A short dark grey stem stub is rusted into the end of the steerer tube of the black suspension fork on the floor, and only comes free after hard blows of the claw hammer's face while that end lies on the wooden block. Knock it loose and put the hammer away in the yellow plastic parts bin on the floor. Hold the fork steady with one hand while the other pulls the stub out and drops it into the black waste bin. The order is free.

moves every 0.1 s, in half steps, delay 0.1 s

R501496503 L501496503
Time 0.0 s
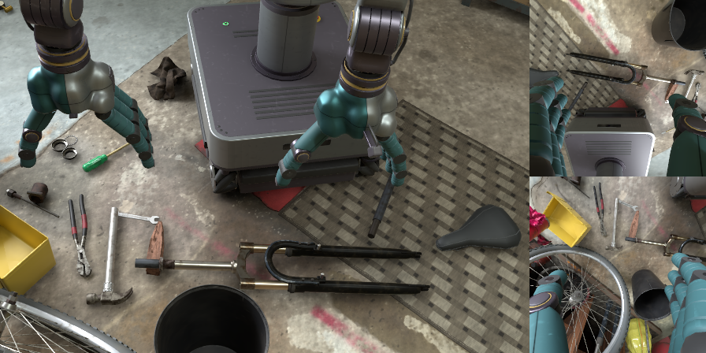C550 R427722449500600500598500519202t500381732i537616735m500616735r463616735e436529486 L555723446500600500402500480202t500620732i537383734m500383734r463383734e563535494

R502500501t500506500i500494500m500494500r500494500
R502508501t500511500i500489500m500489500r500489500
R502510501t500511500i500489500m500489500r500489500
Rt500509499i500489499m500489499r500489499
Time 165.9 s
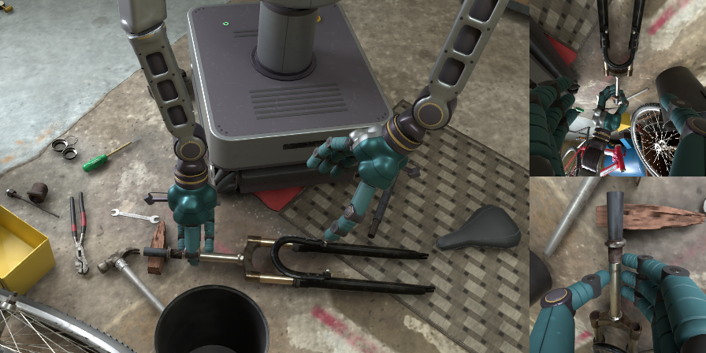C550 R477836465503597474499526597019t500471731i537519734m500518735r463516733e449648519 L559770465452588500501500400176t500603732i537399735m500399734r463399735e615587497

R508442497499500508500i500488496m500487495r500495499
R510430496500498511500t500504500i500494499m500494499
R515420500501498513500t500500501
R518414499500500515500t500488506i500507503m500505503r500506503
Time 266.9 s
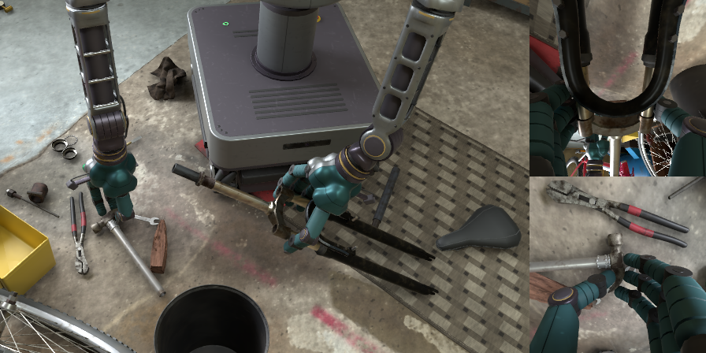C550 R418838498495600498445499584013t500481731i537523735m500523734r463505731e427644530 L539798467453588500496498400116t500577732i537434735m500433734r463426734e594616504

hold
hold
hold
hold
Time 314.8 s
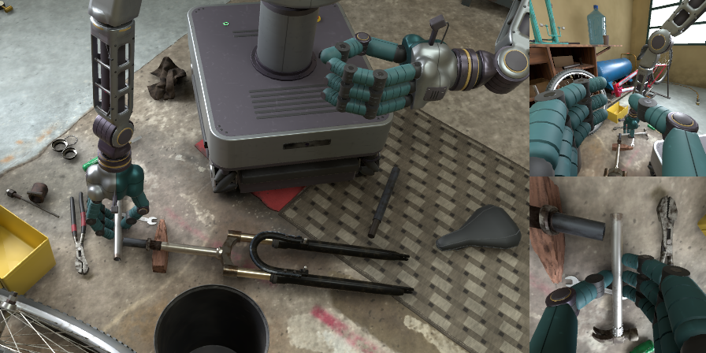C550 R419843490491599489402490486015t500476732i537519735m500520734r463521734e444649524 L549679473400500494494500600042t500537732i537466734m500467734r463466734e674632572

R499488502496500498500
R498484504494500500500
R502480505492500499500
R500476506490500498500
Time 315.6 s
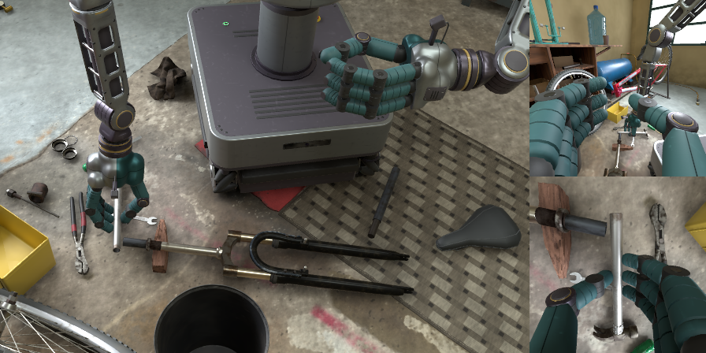C550 R419836492492597479402489487015t500476732i537519734m500520735r463521734e429642526 L549679473400500494494500600042t500537732i537466734m500467734r463466734e674632572

R503468497486498497500
R510472496487494495500
R511478494489492495500
R516484493491490496500
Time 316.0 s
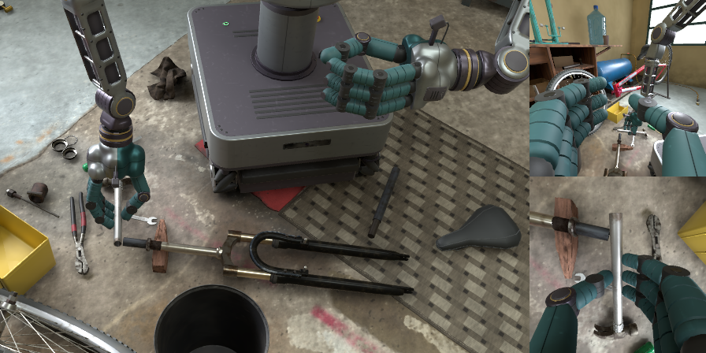C550 R421831491494595471402490485015t500476732i537519734m500520735r463520734e418638533 L549679473400500494494500600042t500537732i537466734m500467734r463466734e674632572

R518488492494488498500
R519494495499488497500
R519498495501488498500
R514500497502490501500
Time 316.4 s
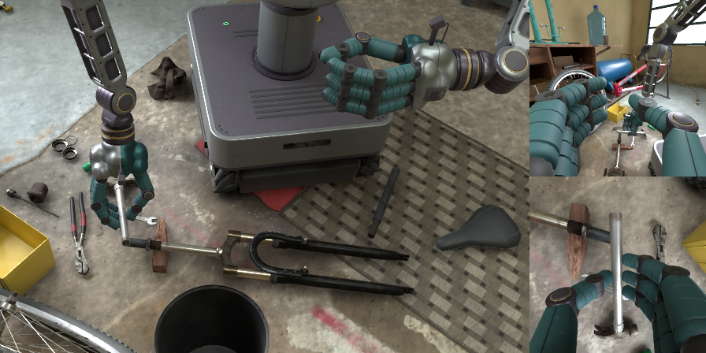C550 R424830490498595468403490477015t500476732i537519734m500520735r463520734e415638537 L549679473400500494494500600042t500537732i537466734m500467734r463466734e674632572

R510502497504494502500
R504502495506498502500
R502502496
R501498498504500502500
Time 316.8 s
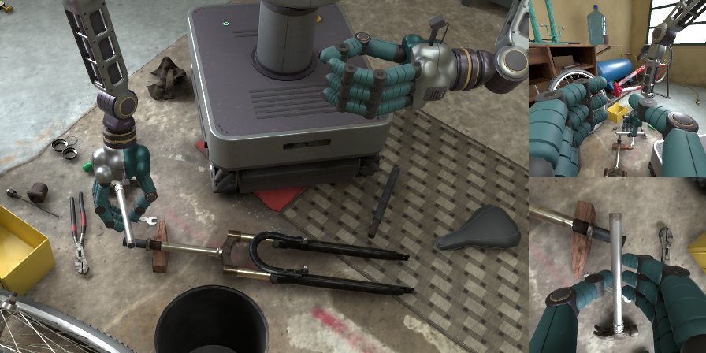C550 R426832489499595470404490473015t500476732i537519734m500520735r463520734e418639534 L549679473400500494494500600042t500537732i537466734m500467734r463466734e674632572

hold
hold
hold
R502498501
R502500501502498501500m500487496
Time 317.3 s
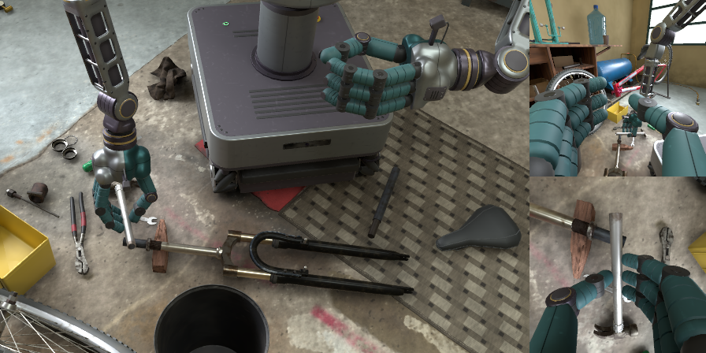C550 R426832489498596471404490473015t500476732i537519734m500520735r463520734e419639532 L549679473400500494494500600042t500537732i537466734m500467734r463466734e674632572

R504500500504498502500
R504502500t500514495i500493498m500490497r500493498
Rt500505498i500497499m500497498r500498499
Rt500499500i500501500m500501500r500501500
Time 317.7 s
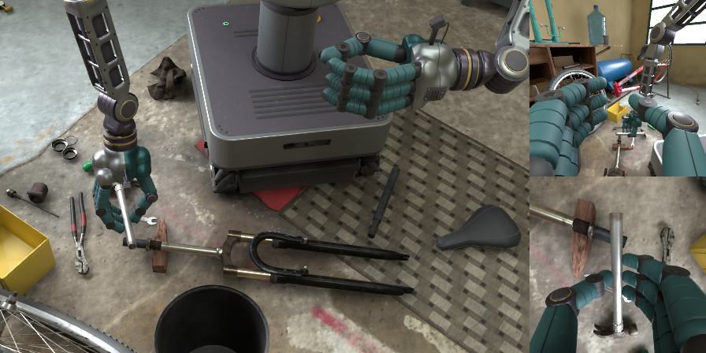C550 R427832489498596472404490472015t500476732i537519734m500520735r463520734e421639530 L549679473400500494494500600042t500537732i537466734m500467734r463466734e674632572

Rt500499500i500501500m500501500r500501500
R502502501t500498500i500502500m500502500r500502500
Rt500498500i500502500m500502500r500502500
Rt500494500i500506500m500507500r500506500
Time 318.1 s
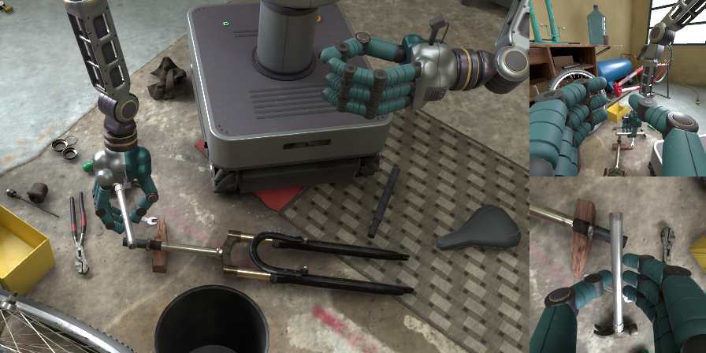C550 R427832489498596473404490472019t500474732i537521734m500522735r463522735e421639530 L549679473400500494494500600042t500537732i537466734m500467734r463466734e674632572

Rt500492500i500509500m500509500r500508500
Rt500495500i500507500m500507500r500506500
Ri500503500m500502500r500502500
hold
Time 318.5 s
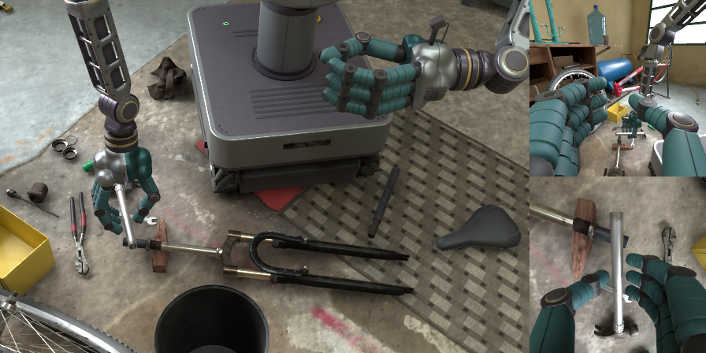C550 R427833489498596473404490472034t500468732i537529734m500530735r463529735e422639530 L549679473400500493493500600042t500537732i537466734m500467734r463466734e674632572

hold
R500476506t500501500
R498454514
R494442530501498498500
R492450546502498494500
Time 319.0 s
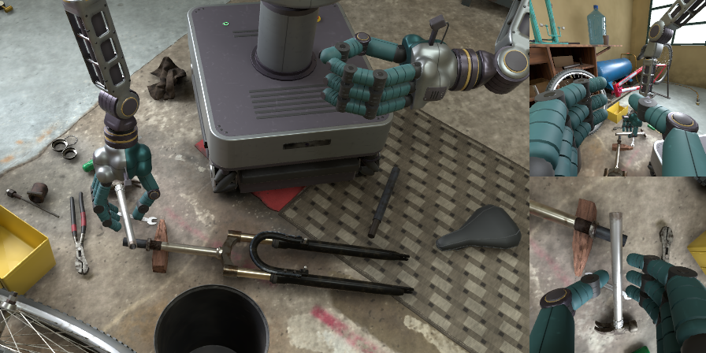C550 R426828490497596473404490472033t500468732i537529734m500529735r463529735e419635528 L549679473400500494494500600042t500537732i537466734m500467734r463466734e674632572

R481470568505498493500
R472488584506498492500
R469500587506498490500
R469500580506498492500
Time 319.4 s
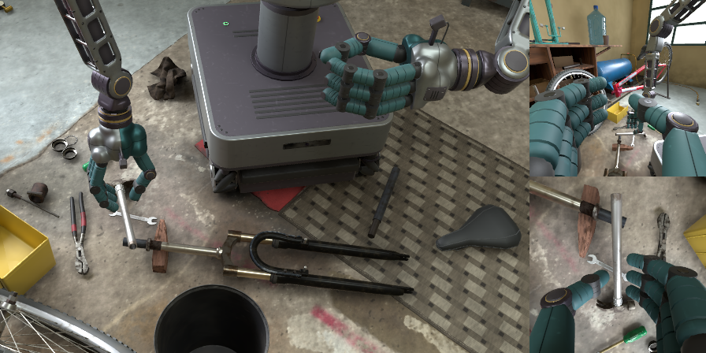C550 R423822503500597475405493471033t500468732i537529734m500529735r463529735e408628533 L549679473400500494494500600042t500537732i537466734m500467734r463466734e674632572

R475500566505500493500
R482500553503504493500
R489498532505526489500
R494498515503554486500
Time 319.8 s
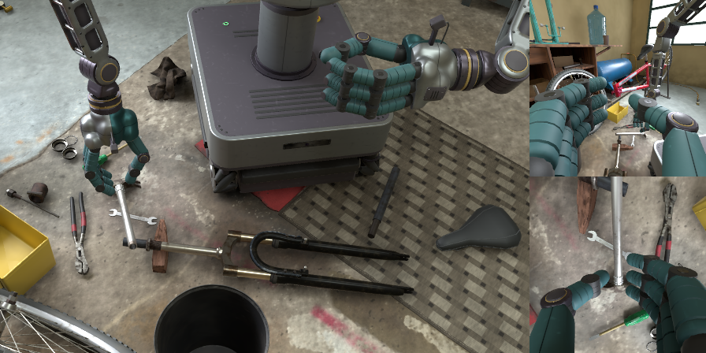C550 R418823516505598479404499471033t500468732i537529734m500529735r463529735e400628546 L549679473400500494494500600042t500537732i537466734m500467734r463466734e674632572

R500496500505582483500
R503496499506600479500
R501496498507608477500
R500496500505610476500
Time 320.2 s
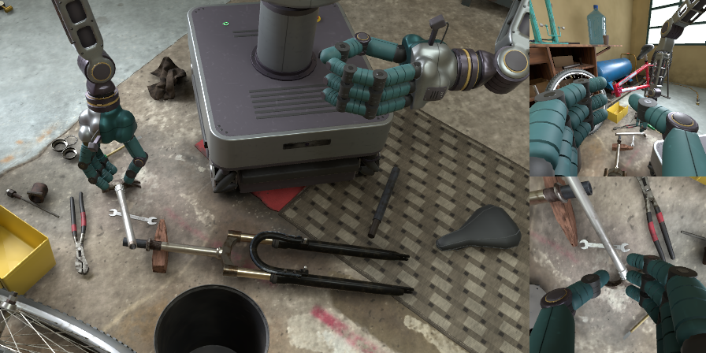C550 R417823518506598480403511523033t500468732i537529734m500529735r463529735e398629554 L548679473400500494494500600042t500537732i537466734m500467734r463466734e674632572

R500496500505608476500
R497496501505608478500
R498496499505608478500
R499498502505608478500
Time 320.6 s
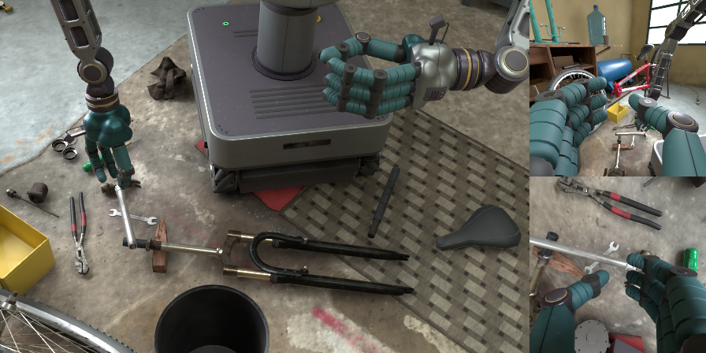C550 R417823518507598480451521585033t500468732i537529734m500529735r463529735e396631561 L549679473400500494494500600042t500537732i537466734m500467734r463466734e674632572

R500496500505606478500
R502498501505606476500
R500496500505608478500
R497496501506606479500e509524562
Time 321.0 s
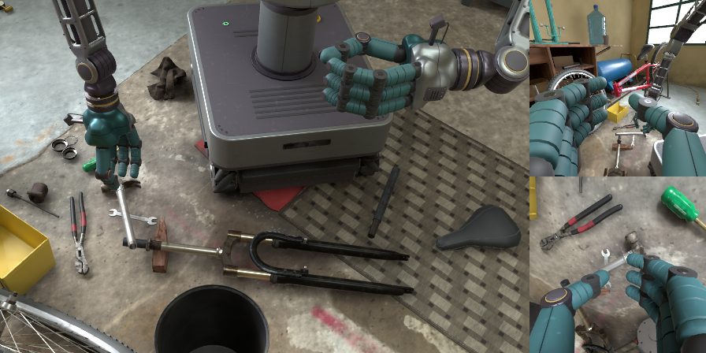C550 R418823518507598480529518594033t500468732i537529734m500529735r463529735e396634571 L549679473400500494494500600042t500537732i537466734m500467734r463466734e674632572

R500496500506600481500
R498496499503590482500
R501498503502570486500
R497498501501548492500
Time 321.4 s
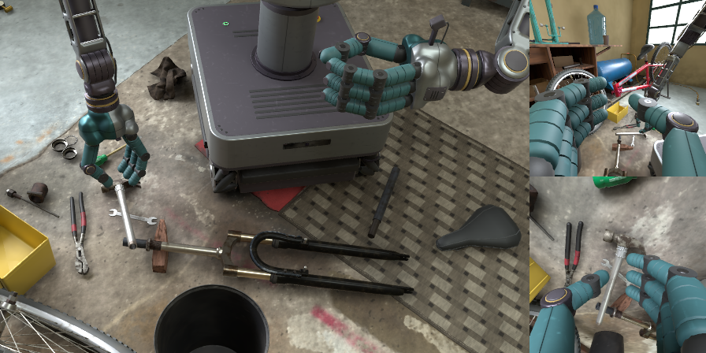C550 R418823518507598480586505551033t500468732i537529734m500529735r463529735e398638584 L549679473400500494494500600042t500537732i537466734m500467734r463466734e674632572

R500498500500524496500
hold
hold
hold
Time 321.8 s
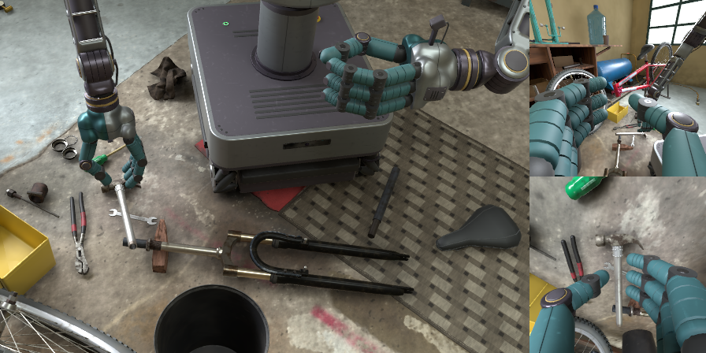C550 R417823518507598479596500530033t500468732i537529734m500529735r463529735e400641590 L549679473400500494494500600042t500537732i537466734m500467734r463466734e674632572

R504516495
R506534490
R511552485
R506554485
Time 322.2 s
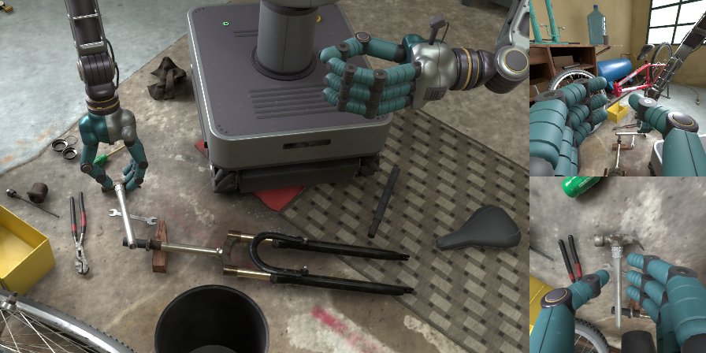C550 R418827517507597479595500530033t500468732i537529734m500529735r463529735e402643586 L549679473400500493493500600042t500537732i537466734m500467734r463466734e674632572

R507550488
R504542491
R504530495502500501500
R502520496
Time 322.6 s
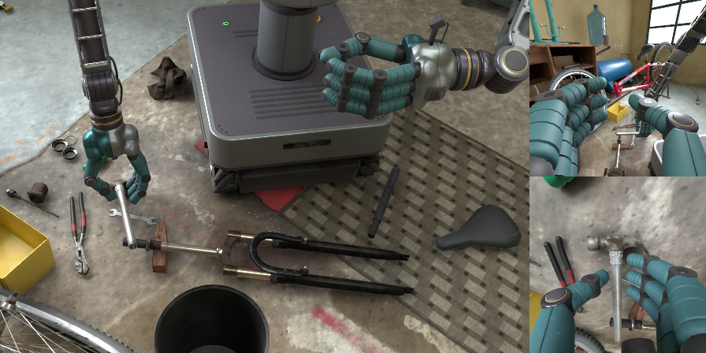C550 R419838514507597478595500530033t500468732i537529734m500529735r463529735e410649574 L548679473400500494494500600042t500537732i537466734m500467734r463466734e674631572

R497508497
hold
hold
hold
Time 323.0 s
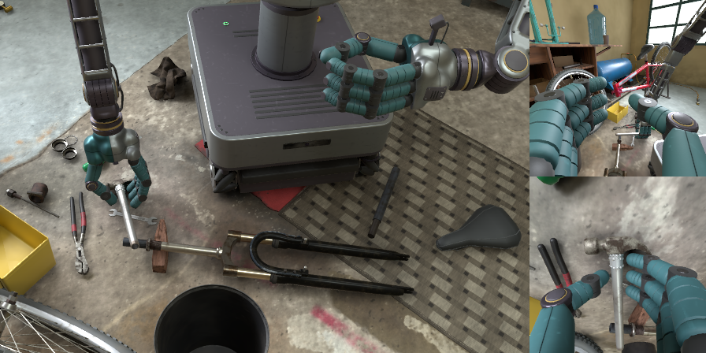C550 R419840514507597479595500530033t500468732i537529734m500529735r463529735e413650568 L549679473400500493493500600042t500537732i537466734m500467734r463466734e674632572

Rt500504500i500498501m500496500r500497500
Rt500506500i500496500m500494500r500495500
Ri500495500m500494500r500495500
R500498500t500506500i500494500m500494500r500495500
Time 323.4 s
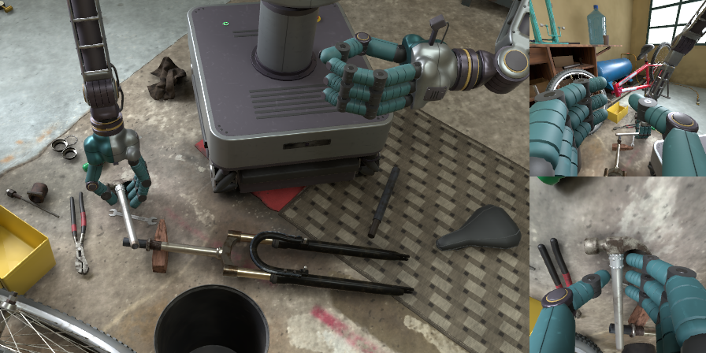C550 R419840514507598479595500530027t500471732i537527735m500526735r463527735e413650568 L549679473400500493493500600042t500537732i537466734m500467734r463466734e674632572

Rt500501500i500495500m500494500r500495500
Ri500495500m500494500r500495500
Ri500495500m500499500r500499500
Ri500495500m500500499r500501500
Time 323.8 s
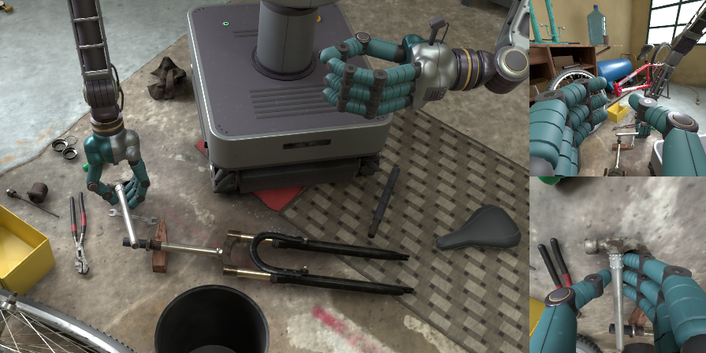C550 R419841514507598479595500531019t500473733i537521735m500521736r463522735e413650568 L549679473400500494494500600042t500537732i537466734m500467734r463466734e674632572

Rt500503499i500499500m500497499r500499500
Rt500509497i500497498m500493498r500494498
Rt500516494i500493497m500489497r500491497
Rt500520492i500490496m500487496r500489496
R500496500
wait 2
R500492500
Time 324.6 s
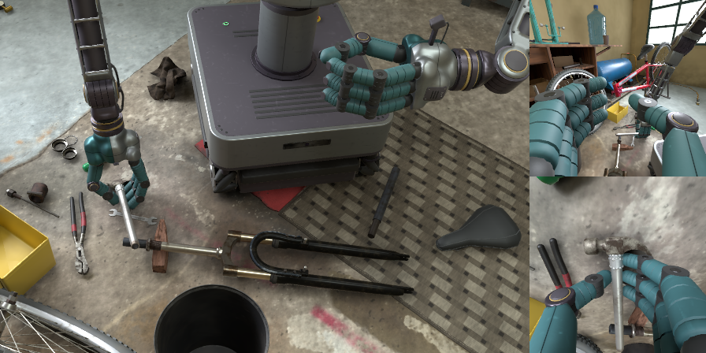C550 R419841514507598479595500530016t500475732i537519734m500519735r463520734e413650568 L549679473400500494494500600042t500537732i537466734m500467734r463466734e674632572

R500488500
R500484500
R500480500
R497476501
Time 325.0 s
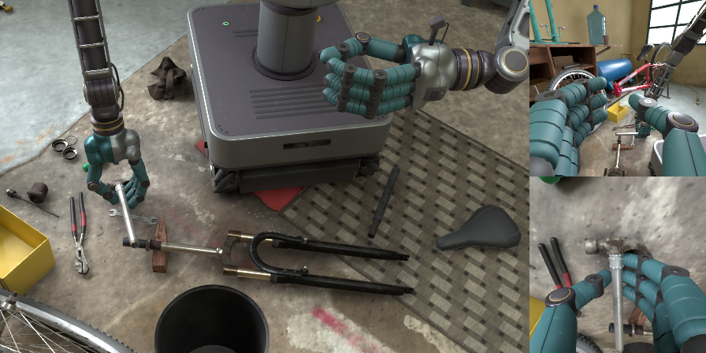C550 R419840514507598479595500531016t500475732i537519735m500519735r463520734e412650570 L549679473400500494494500600042t500537732i537466734m500467734r463466734e674632572

R499470497497500501500
R502456496494500500500
R507436494489500495500
R508418490483500493500
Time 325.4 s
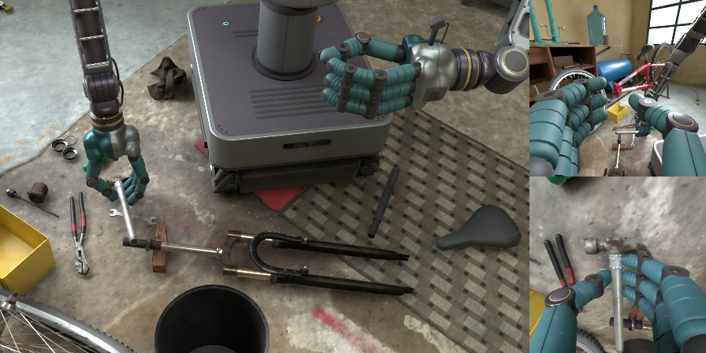C550 R420835514507597478595500531016t500475732i537519735m500519735r463520734e409649578 L549679473400500494494500600042t500537732i537466734m500467734r463466734e674632572

R516410487481496492500
R529408482480490492500
R538412477480486490500
R542416476481482488500
